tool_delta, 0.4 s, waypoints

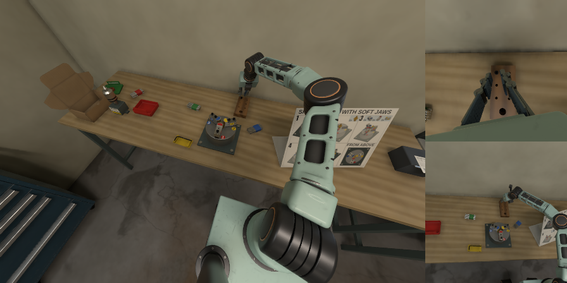R 194 589 756, 3 91 42, 100 -1 -4, 23. Base. Camera 1517, 0 84 55, 100 0 0

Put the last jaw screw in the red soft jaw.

R501500536500500501500 B500500500
